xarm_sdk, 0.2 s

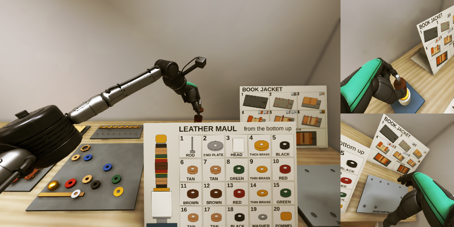R 379 -425 251, 0 0 -100, 97 -26 0, 96, tips 15 -12 123, 21 106 124, 4 106 125, -13 107 122, -28 104 102. L 648 -75 218, -13 -42 -90, -96 28 1, 17, tips 15 -25 124, 15 -70 126, 6 -45 63, -10 -42 56, -22 -42 51. Base. Camera 158 7 465, 87 6 -49, 7 -100 -1
right.set_servo_cartesian([378.8, -424.8, 251.4, -179.7, 0.0, 74.9])
right.set_gripper_position(850)
right.move_thumb(15.0, -12.0, 123.1)
right.move_index(21.1, 105.6, 124.2)
right.move_middle(3.9, 106.3, 125.3)
right.move_ring(-12.5, 106.7, 121.6)
right.move_little(-28.1, 104.4, 102.2)
left.set_servo_cartesian([648.1, -74.6, 217.8, 179.5, -26.2, -105.8])
left.set_gripper_position(150)
left.move_thumb(15.1, -25.2, 124.4)
left.move_index(15.3, -69.6, 125.7)
left.move_middle(6.4, -44.7, 62.7)
left.move_ring(-10.4, -42.3, 56.1)
left.move_little(-22.1, -42.0, 50.5)
base.move(0.0, 0.0, 0.0)

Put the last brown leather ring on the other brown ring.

right.set_servo_cartesian([378.9, -425.3, 251.2, -179.7, 0.0, 74.9])
left.set_servo_cartesian([648.5, -74.8, 196.4, 179.8, -27.4, -105.9])
left.set_gripper_position(14)
left.move_thumb(16.0, -34.9, 122.4)
left.move_index(16.3, -60.0, 123.8)
left.move_ring(-10.6, -42.5, 56.0)
left.move_little(-21.5, -41.5, 50.7)
base.move(0.0, -0.1, 0.0)
